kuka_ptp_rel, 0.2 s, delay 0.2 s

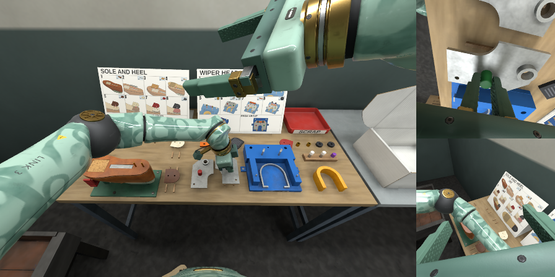R joints 92 41 -54 138 -131 75 8, 373 -6 1317, 48 79 -39, 88 -40 26, 110. L joints 80 2 -106 70 -109 61 -39, 465 -83 874, 1 -31 -95, 100 -1 1, 18. Torso joints 387. Base. Head 0 49. Camera 128 0 1421, 66 0 -75, 0 -100 0

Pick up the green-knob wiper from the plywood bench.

R: PTP_REL {A1 -1.14, A2 1.73, A3 0.75, A4 0.35, A5 1.27, A6 -0.95, A7 -1.17}
R: GRIP(107.0)
L: PTP_REL {A1 0.52, A2 0.12, A3 0.10, A4 0.64, A5 -0.02, A6 0.37, A7 0.36}
L: GRIP(0.1)
